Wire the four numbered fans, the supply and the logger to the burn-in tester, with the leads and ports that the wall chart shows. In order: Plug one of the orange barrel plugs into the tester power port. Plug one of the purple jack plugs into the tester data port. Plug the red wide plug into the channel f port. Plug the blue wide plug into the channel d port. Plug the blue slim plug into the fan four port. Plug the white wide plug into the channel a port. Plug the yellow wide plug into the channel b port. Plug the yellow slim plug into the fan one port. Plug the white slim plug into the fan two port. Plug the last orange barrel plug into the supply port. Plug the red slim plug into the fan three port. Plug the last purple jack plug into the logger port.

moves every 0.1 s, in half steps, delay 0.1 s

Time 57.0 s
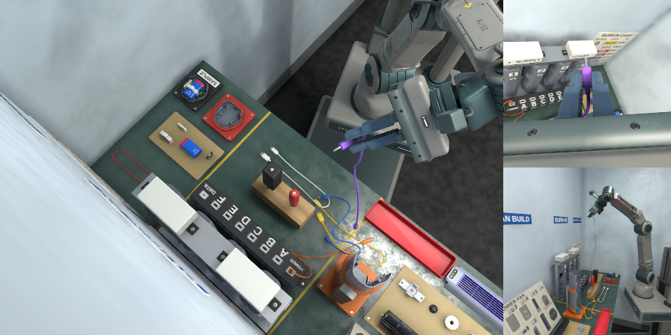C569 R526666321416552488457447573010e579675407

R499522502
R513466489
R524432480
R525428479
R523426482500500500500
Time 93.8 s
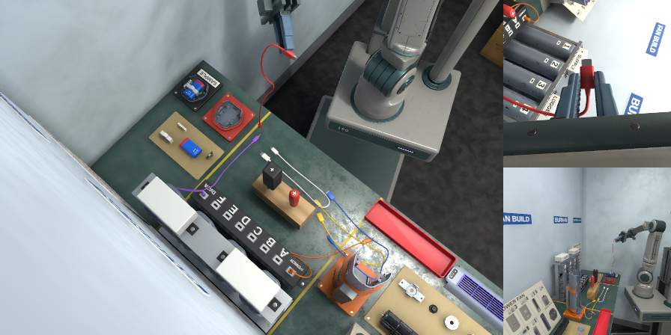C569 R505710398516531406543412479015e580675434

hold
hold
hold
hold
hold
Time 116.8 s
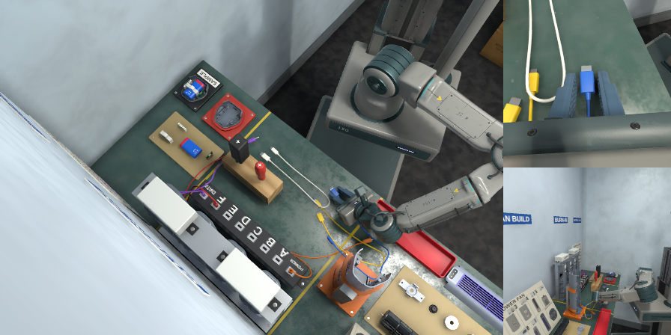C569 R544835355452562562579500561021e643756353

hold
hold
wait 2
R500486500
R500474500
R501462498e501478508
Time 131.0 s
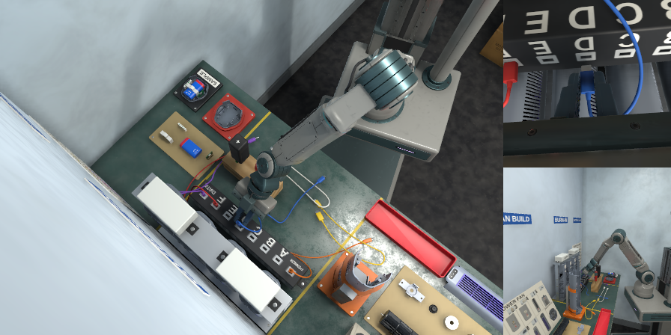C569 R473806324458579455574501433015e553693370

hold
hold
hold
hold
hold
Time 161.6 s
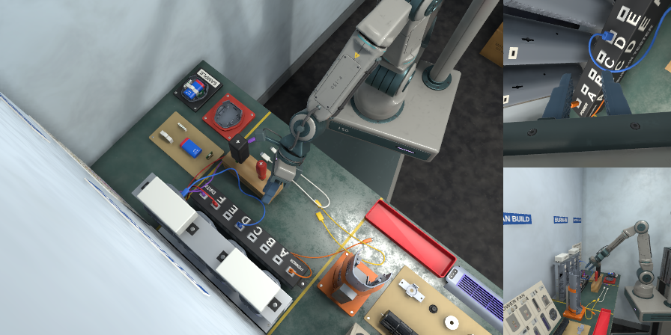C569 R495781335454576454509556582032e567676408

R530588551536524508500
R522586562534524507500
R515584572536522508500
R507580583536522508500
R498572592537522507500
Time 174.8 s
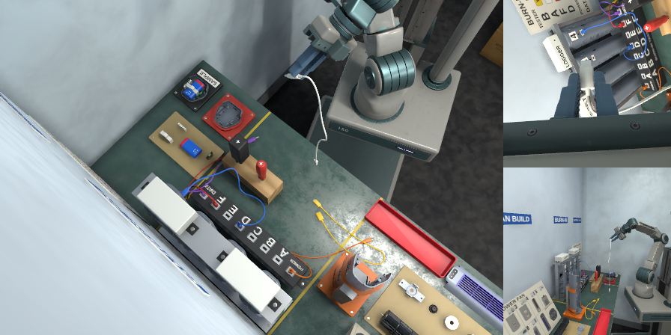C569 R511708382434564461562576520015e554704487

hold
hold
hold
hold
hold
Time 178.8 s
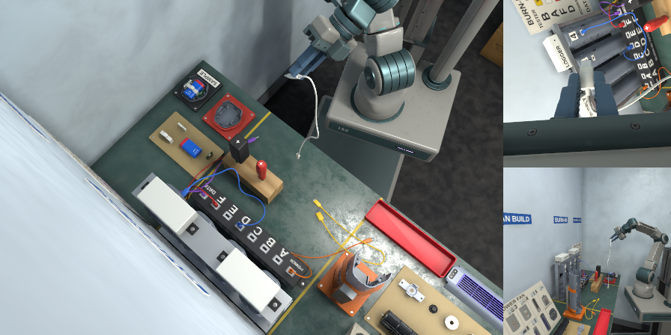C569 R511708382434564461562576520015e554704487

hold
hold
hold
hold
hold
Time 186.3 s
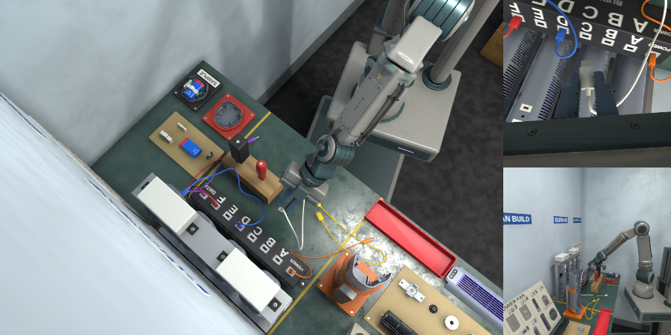C569 R503783323450576459580524446015e578679393

R507558407467516484500
R504558412470516484500
R493560424475510487500
R485558435483506493500
R480550452491502496500
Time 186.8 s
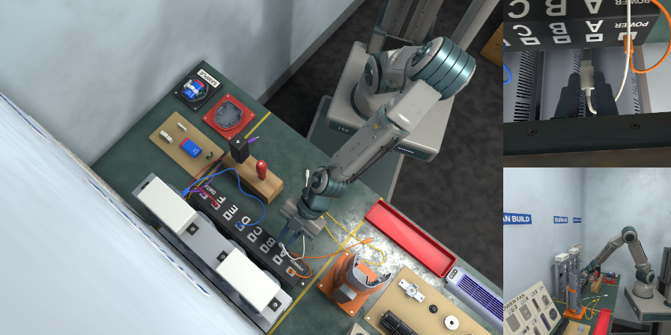C569 R501800302453571448575501434015e578691368

R483538466
R486520485
R496508495
hold
hold
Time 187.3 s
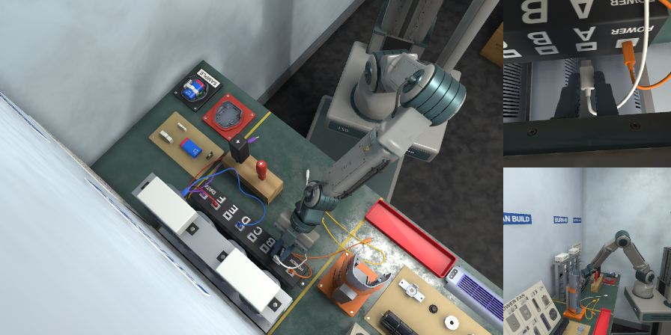C569 R499804299454571447575499434015e576695362

hold
hold
hold
hold
hold
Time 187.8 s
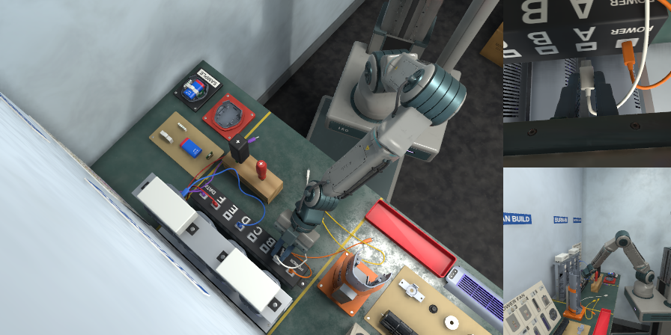C569 R499804299454571447575499434015e576695362

hold
hold
R503512500
R504522501500502500500
R504524501
R503516500
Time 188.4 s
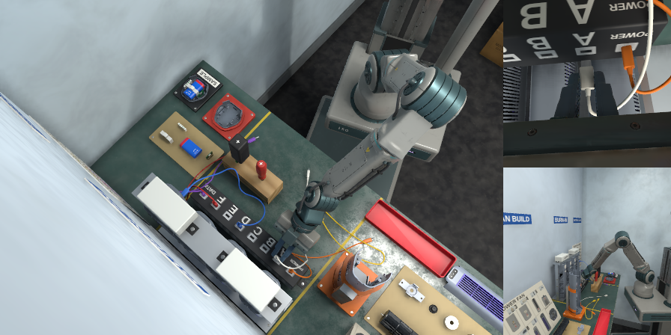C569 R500807299453571448574500433015e577698359

R502514501
R500516500
R500512500
hold
hold
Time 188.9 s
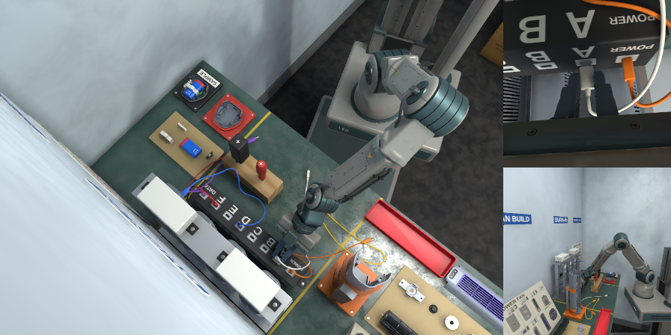C569 R500809299453571447574499433015e577699357

hold
R500514500
R500520500
R501524498
R501526498
R501518498
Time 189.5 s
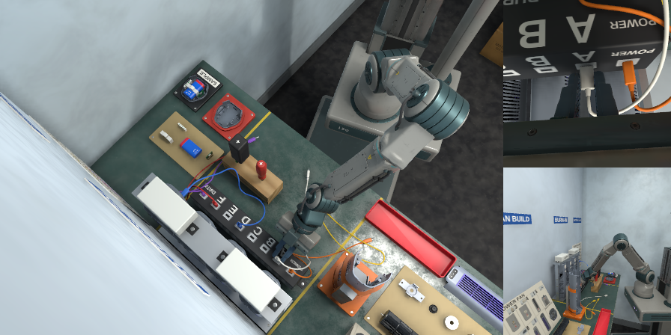C569 R500811300452570447574500433015e578701355

hold
R501508498
R500498500
R500496500
hold
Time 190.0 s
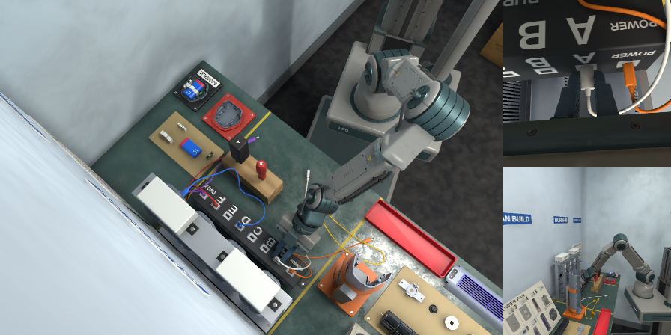C569 R500810299453571448574500433015e577700357

hold
R500496500500500500513
hold
hold
hold
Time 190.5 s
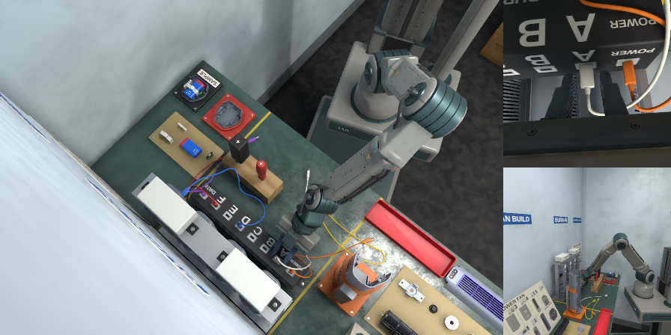C569 R500810299453572448574500433028e577699357

R505492506e513498502
R517478517e520482520
R528460530
R535448540
R540442548502498501500
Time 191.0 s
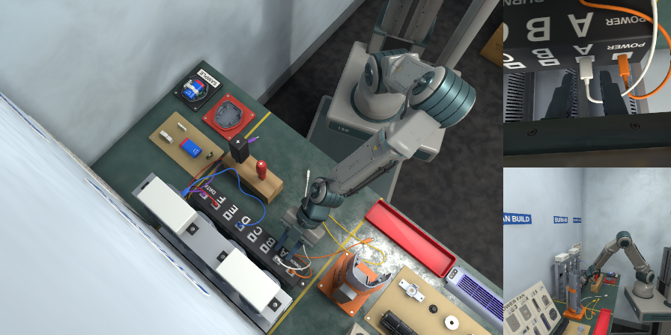C569 R506801306453571448574500433028e581693365

R549440552506496502500
R544454546515490503500
R532484530525484506500
R520508517532478510500
R516518509533478512500
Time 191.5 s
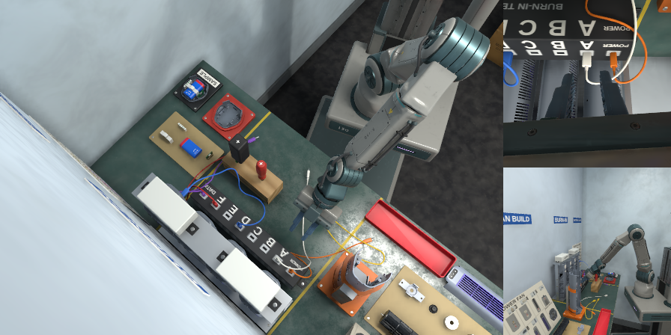C569 R514795314455577454581513442028e584684380

R517518510535476510500
R515518510535476510500
R514518512533476512500
R518518513533478512500
R518518513535478510500
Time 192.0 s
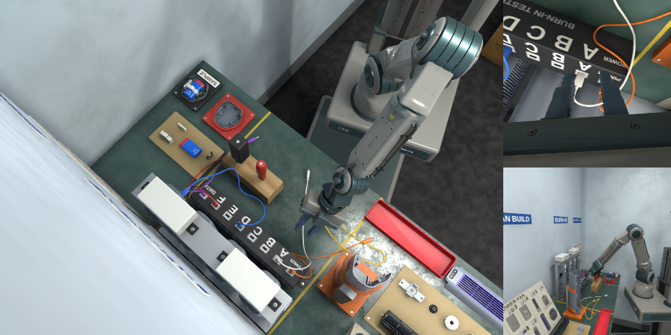C569 R518800317455584469588534467028e582684380

R515516513533476509500
R514516515533476509503
R518518516535476510500
R518518516536478508500
R517518514534478507500
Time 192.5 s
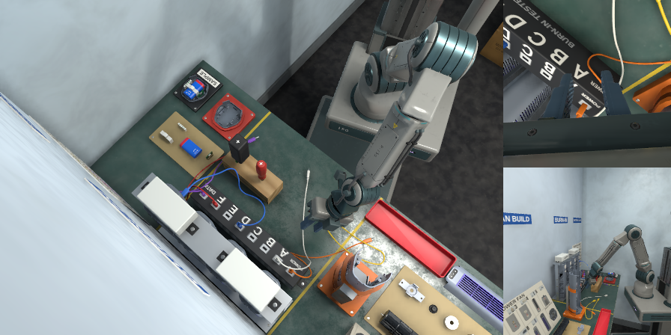C569 R523804321453587487588547500031e579685378

R517518514534478504500
R520520514535476503500
R520518514535476503500
R520518517536478501500
R520518517536478501500
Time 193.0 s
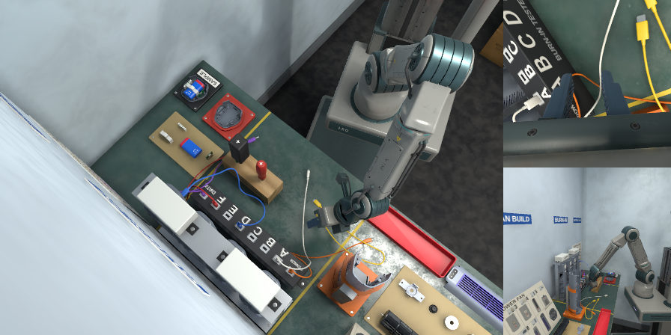C569 R528809325452588504584544532031e578687373

R520520514536478498500
R521520512536478498500
R519518511537478497500
R519518511536478494500
R519518511536478494500
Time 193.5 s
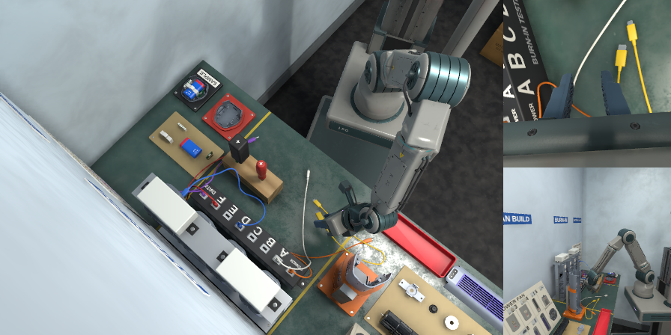C569 R533814328453585522576527560031e577692366

R519518511535478493500
R520518510536480491500
R514526512533482492500
R506542516530484492500
R498552516521488495500
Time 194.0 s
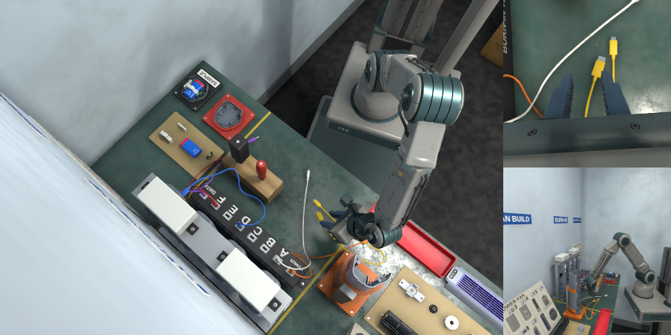C569 R536820330454581536566505575031e575699358

R491552516510494497500
R490538510
R494518505500500500500
hold
hold
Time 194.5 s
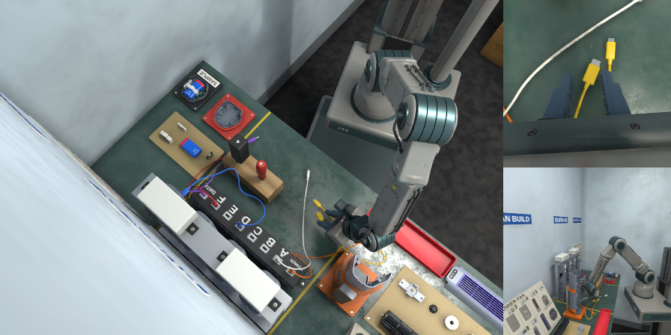C569 R535828333453580539564500577031e574704353

hold
R494512508503500502497
R492524514505500506496
R490530515505498506500
R493526510
R494522508502500501500
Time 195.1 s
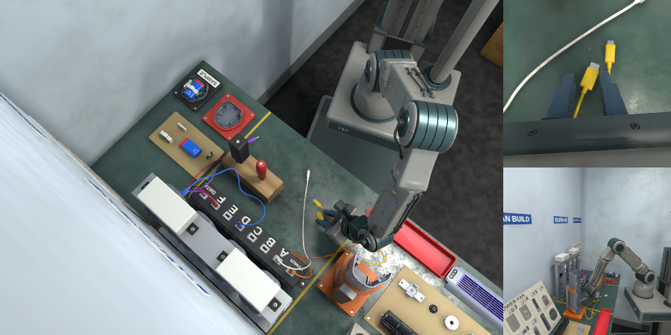C569 R533832335451577541564500577027e575708349

R497520505
R497512500
hold
R497504500500500500473
hold
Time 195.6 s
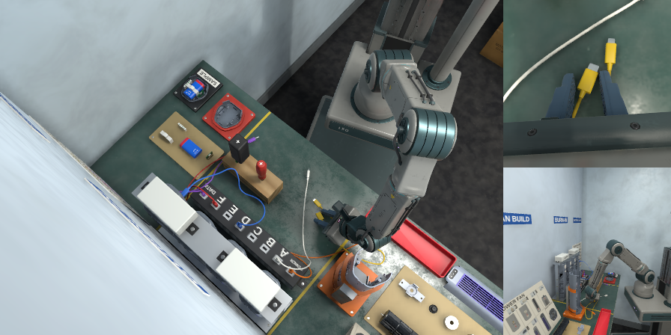C569 R533835336451576542564499577026e575710348

hold
hold
hold
hold
R500502500
Re516502499
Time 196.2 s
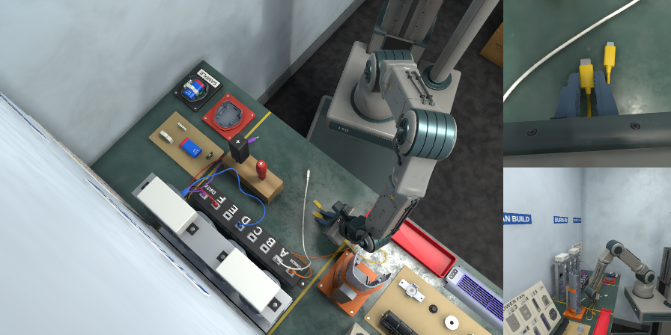C569 R533835336450576542564500577015e575710347

Re528504498
R500498500e529500501
R500486500e517490507
R500470500497500500500
R503458500
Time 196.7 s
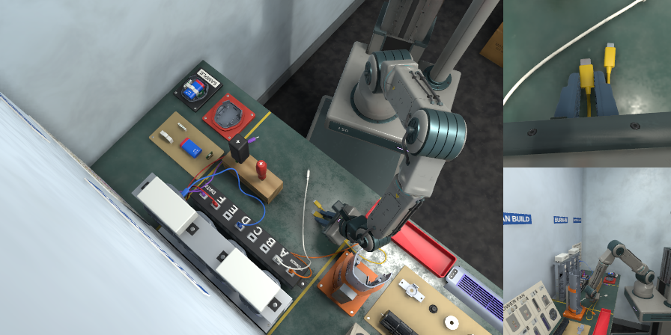C569 R533831336450577541564501577015e580709349

R504452498496500502500
R506448495492500504500
R508440496489500505500
R508426496488500506500
R506414495488502506500
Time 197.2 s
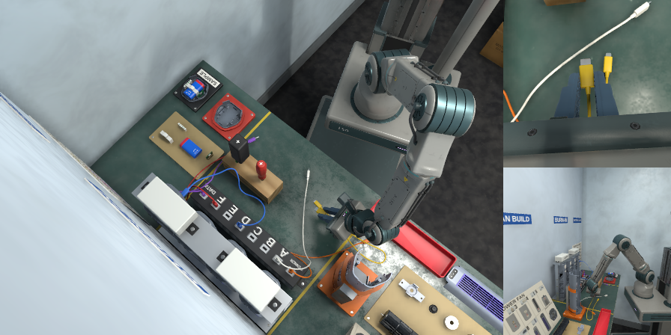C569 R534818335448578535564508577015e582698359

R506404495485502507500
R505396493483502507500
R506390492480502508500
R505386493477502508500
R502386494474502509500
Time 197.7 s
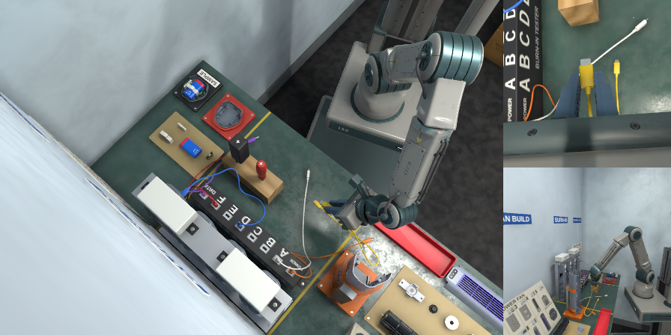C569 R536789332443579521563526573015e582683381

R497386498471502509500
R494386498471504509500
R490386500470504508500
R488386504471504506500
R485386507471504506500
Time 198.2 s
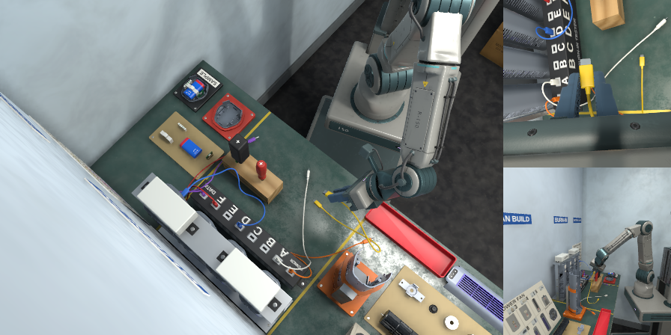C569 R534763332438579504563546563015e578675407

R483386510468504507500
R481388513467504506500
R480388520467504506500
R485392524467504506500
R492400531466500503500e474514599
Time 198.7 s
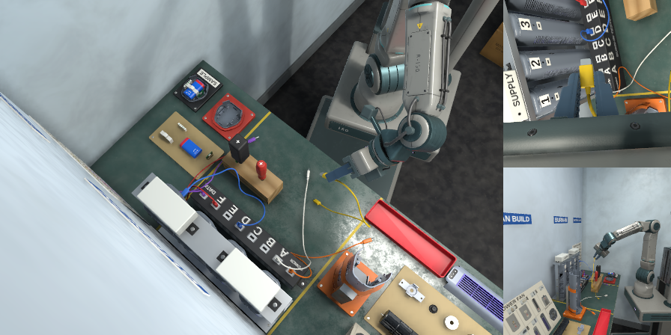C569 R530732336434573483562566543015e574675432

R499412536464498502500e472520601
R502428538466496500500e475524597
R504440535470498501500e481524585
R502446528476498500500
R500450524478500499500
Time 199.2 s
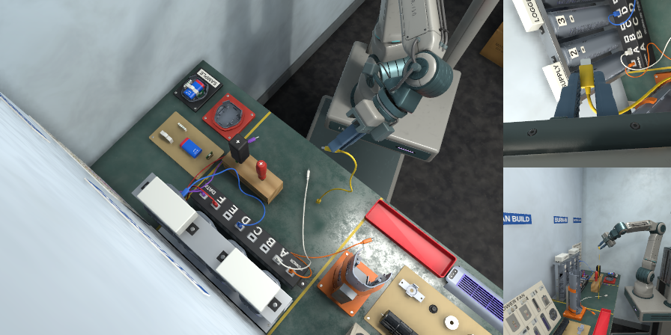C569 R531716344435567464561574527015e568680454

R503456524480498500500
R510466527483496500500
R516482529484494498500
R515496523487496498500
R508502513
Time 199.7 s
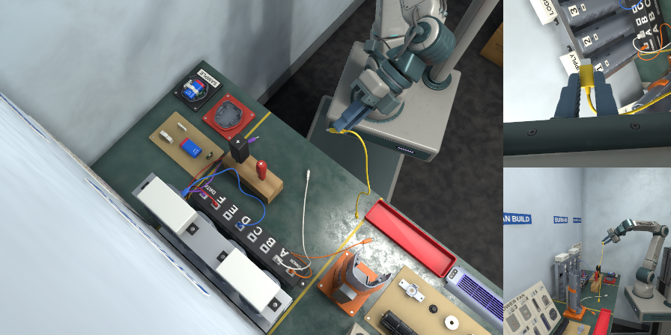C569 R533709351437561452561577517015e566686466

R503502502498498499500
hold
R500500500
hold
hold
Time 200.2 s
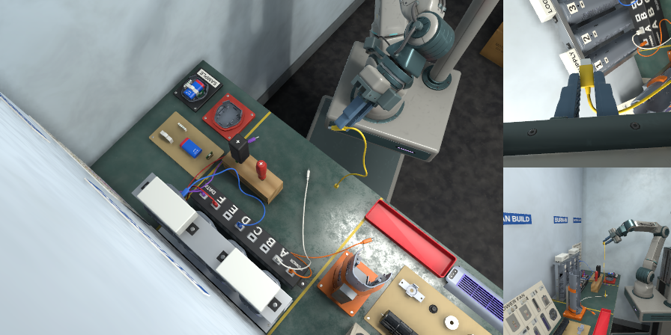C569 R533709351437561451561577517015e566687468

hold
hold
hold
hold
hold
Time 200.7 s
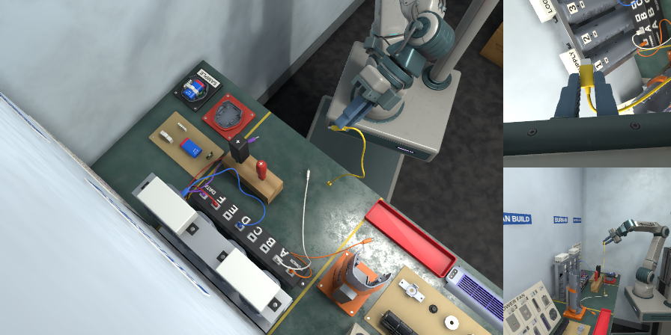C569 R533709351437561451561577517015e566686468

hold
hold
hold
hold
hold
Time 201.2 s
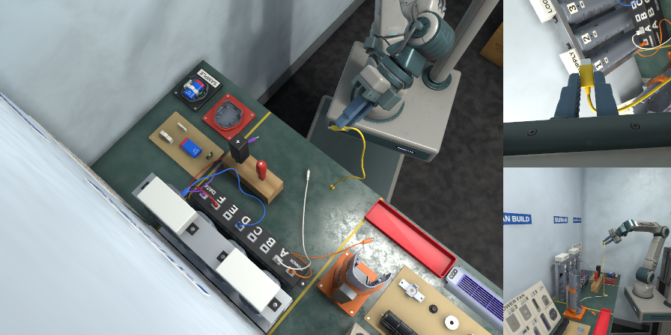C569 R533709351437561451561577517015e566686468

hold
hold
hold
hold
hold
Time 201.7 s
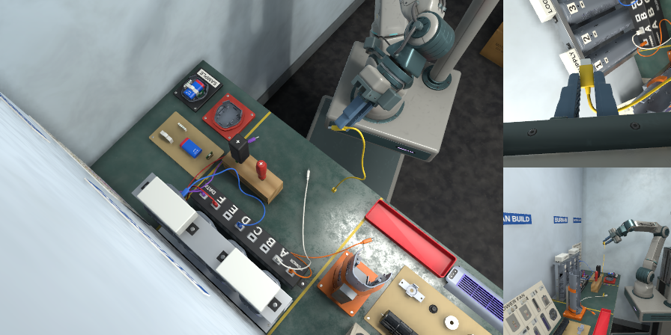C569 R533709351437561451561577517015e566686468

hold
hold
hold
hold
hold
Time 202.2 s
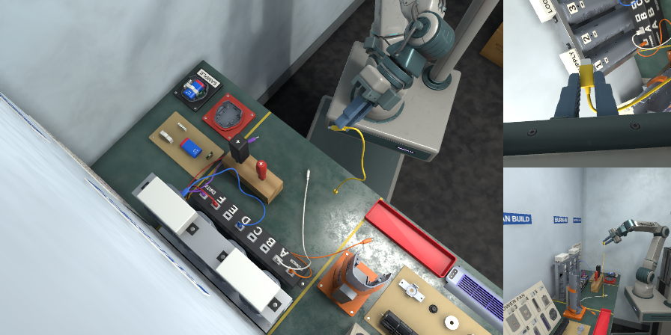C569 R533709351437561451561577517015e566686468

hold
hold
hold
hold
hold
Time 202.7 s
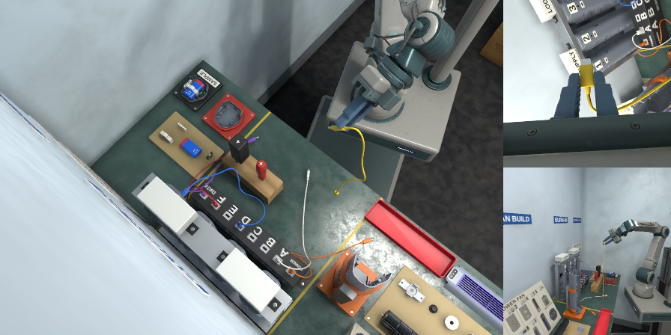C569 R533709351437561451561577517015e566686468

hold
hold
hold
hold
hold
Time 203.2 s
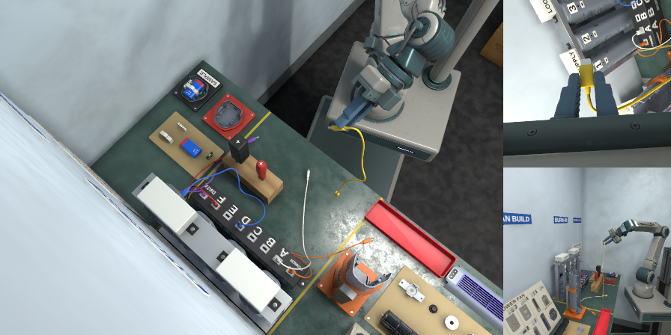C569 R533709351437561451561577517015e566686468

hold
hold
hold
hold
hold
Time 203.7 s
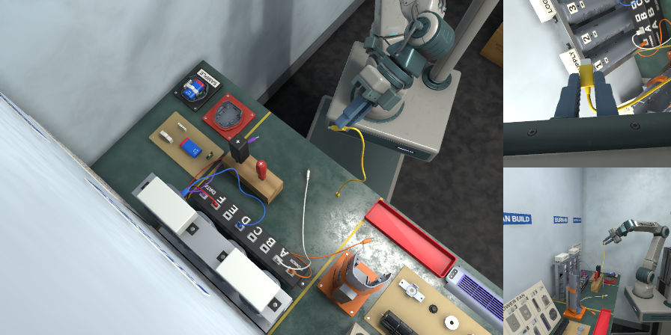C569 R533709351437561451561577517015e566686468

hold
hold
R503500502
R522502511e491506506
R542508517e486510512
R546532518e481510513
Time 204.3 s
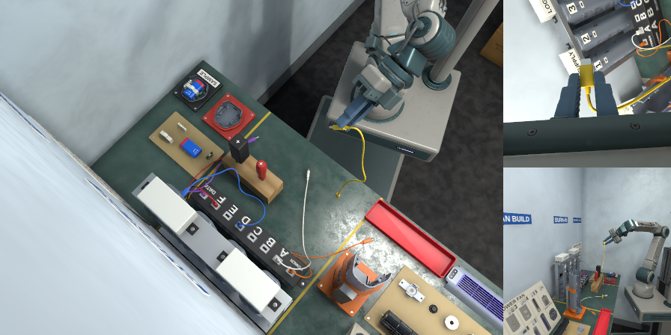C569 R537710353437561451561577517015e564688469

R535560513e483508510
R516584502e492504504
R495592494e502498497
R469594485501504496500e522490486
R445590481499508492500e529480474
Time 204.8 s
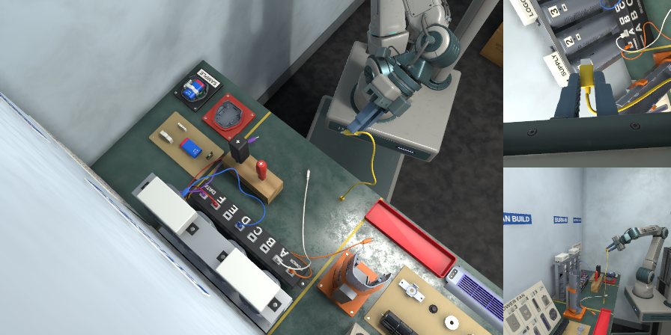C569 R539729353437561452562577517015e564688469

R427586478497512490500e527474458
R417580475496514488500
R412580472496514485500
R416580467494514484500
R425580461491516481500
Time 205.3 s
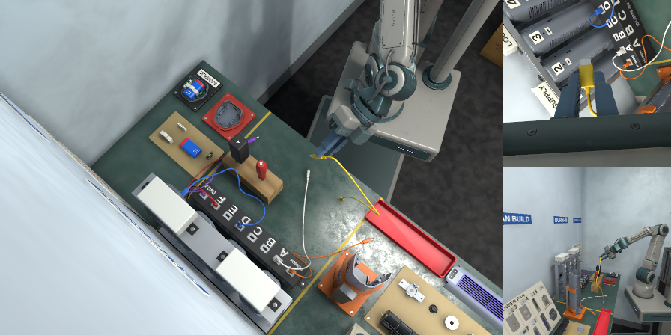C569 R519750347439567457572569507015e570680453

R437578458487518476500
R450568457483520473500
R463558459481522472500
R472550460478524472500
R476548458477524474500
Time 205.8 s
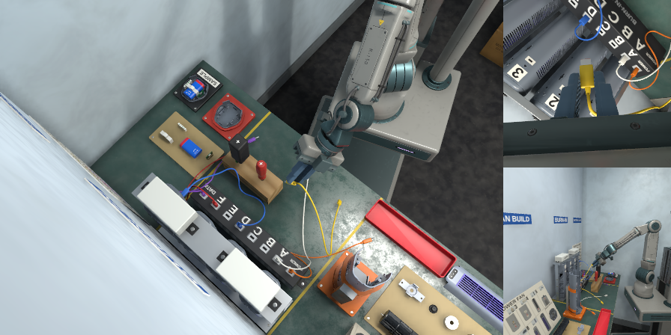C569 R508766338447574458584553487015e572674426

R477550457476524475500
R479550458476524475500
R479552458476524475500
R478550455476524478500
R479554453475526480500
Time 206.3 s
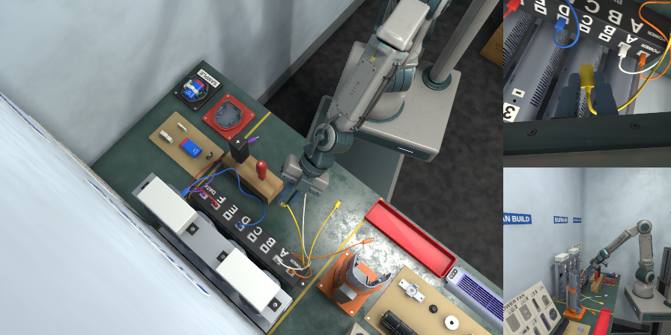C569 R502781326454575453586526457015e573676401

R479554453474526481500
R476554454472526485500
R474556454473524486500
R473560451478520489500
R469562454484514491500
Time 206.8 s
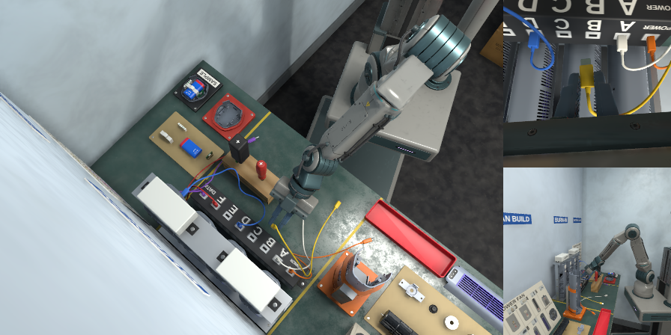C569 R496795314453571447577503436015e575687373

R472554460
R476542471497502498500
R488522486
R496508495
hold
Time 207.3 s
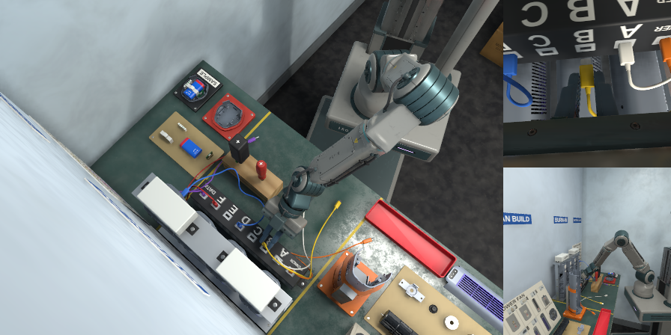C569 R491804308453570446575498433015e572695362

hold
hold
hold
hold
R500510500
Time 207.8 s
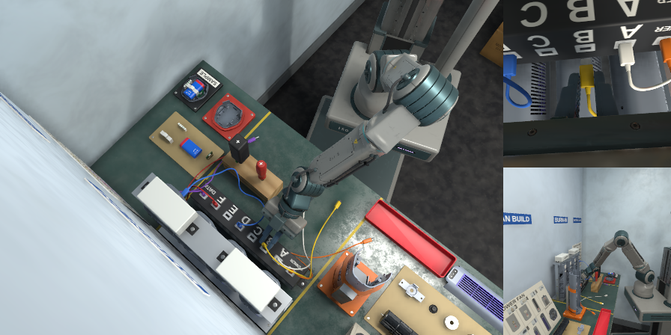C569 R491804308453570446575499433015e572695362

R500518500
R500520497
R500514497
R500514500
R500514500
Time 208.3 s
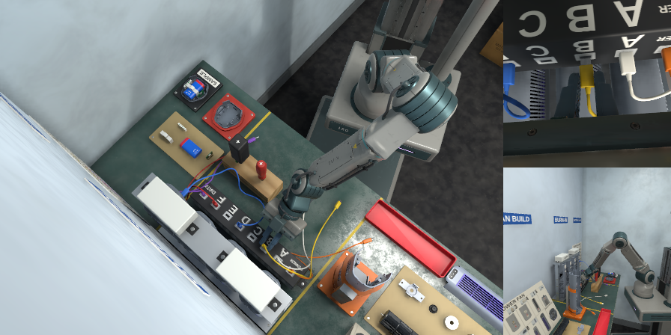C569 R491808308453570446575499433015e572698358

R500512500
hold
R500508500503498500500
hold
hold
